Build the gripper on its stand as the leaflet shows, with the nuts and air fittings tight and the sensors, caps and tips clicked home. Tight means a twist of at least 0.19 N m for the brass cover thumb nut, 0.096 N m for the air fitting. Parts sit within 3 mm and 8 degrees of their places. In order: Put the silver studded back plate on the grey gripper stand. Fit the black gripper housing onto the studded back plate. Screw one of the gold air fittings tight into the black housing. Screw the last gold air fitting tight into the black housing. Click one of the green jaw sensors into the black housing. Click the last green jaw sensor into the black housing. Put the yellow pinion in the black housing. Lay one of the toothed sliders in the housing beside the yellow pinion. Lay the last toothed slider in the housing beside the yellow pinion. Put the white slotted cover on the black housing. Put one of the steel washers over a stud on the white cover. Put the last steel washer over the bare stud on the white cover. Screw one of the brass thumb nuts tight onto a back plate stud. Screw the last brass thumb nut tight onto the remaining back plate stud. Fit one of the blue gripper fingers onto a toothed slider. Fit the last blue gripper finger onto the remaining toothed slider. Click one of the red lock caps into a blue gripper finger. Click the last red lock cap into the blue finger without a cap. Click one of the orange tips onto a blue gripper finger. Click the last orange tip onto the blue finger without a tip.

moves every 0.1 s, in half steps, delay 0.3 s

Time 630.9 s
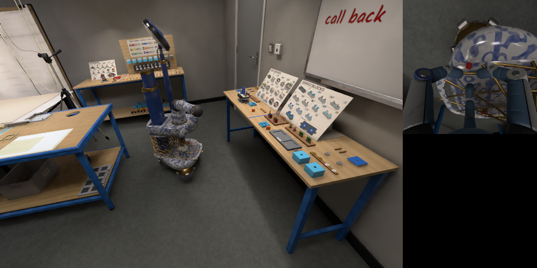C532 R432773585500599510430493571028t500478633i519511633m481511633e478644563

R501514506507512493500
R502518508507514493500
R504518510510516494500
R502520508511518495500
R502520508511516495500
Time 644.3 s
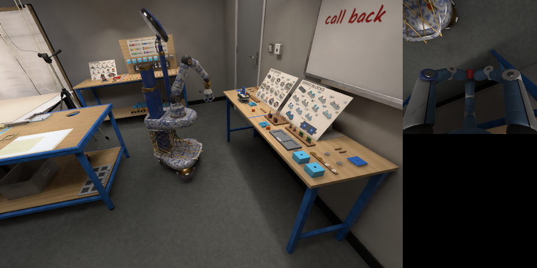C532 R504679695500600500577500564012t500485633i513509633m491505630e462562651

R500460500t500504498i498494497e500460500
R500462500e501460502
R500458500e500460500
R500458500e500460500
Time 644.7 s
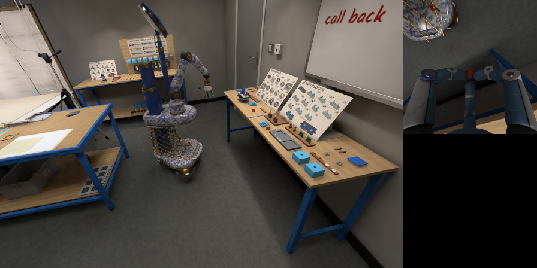C532 R504670695500600500577500564012t500485633i513509633m491505630e462553651

R499460498e502460499
R499462498e503460501
R500460500e501460502
R500462500i496496496e501460502
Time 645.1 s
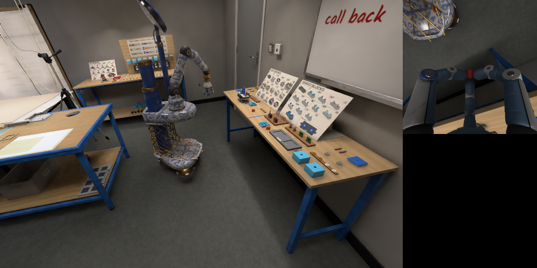C532 R504661695500600500577500564013t500485633i515508633m491505630e462544651

R500468500e505462504
R500478500e505472504
R500490500
hold
